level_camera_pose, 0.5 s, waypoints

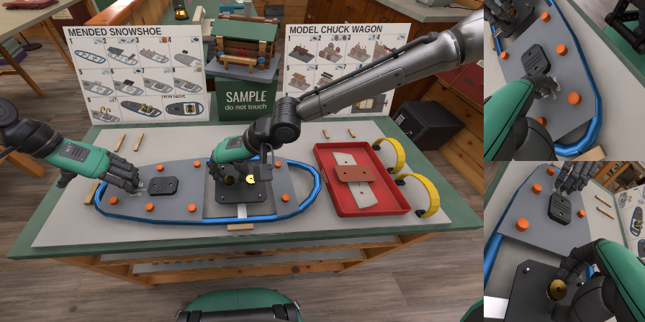R -28 400 270, 0 100 0, -97 0 26, 31, tips 15 23 124, 24 70 125, 6 69 125, -10 40 66, -21 39 60. L -341 402 238, -24 97 -1, -97 -24 -6, 96, tips 15 29 114, 21 -122 114, 4 -122 115, -13 -123 111, -29 -119 90. Base. Head -3 43. Camera 1279, 1 78 63, 100 -1 0
R493600317500600500403500526031t500500500i500500500m500500500r500500500l500500500 L415600309476597499403476494096t500500500i500500500m500500500r500500500l500500500 B500500500 E500500

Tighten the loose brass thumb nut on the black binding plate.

R493600317500600500404500473031i500499500 L414602309473596498404473495096t501500500m500504502 E497499
